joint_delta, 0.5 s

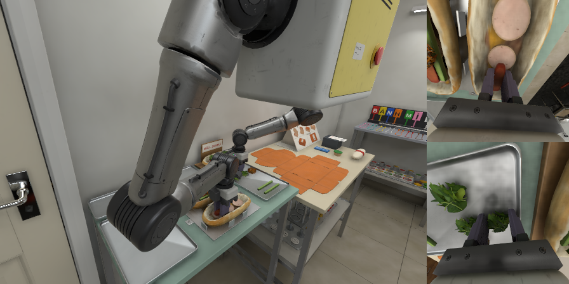R joints 24 40 -64 87 43 -68 -45, 396 -258 20, 0 0 -100, 100 1 0, 40. L joints 7 22 -72 107 14 -88 -17, 199 42 44, 0 0 -100, -100 0 0, 17. Torso joints 605. Camera -201 462 514, 69 -63 -35, -66 -75 4

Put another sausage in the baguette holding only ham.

R499501500502496501503497 L500500500500500500500515
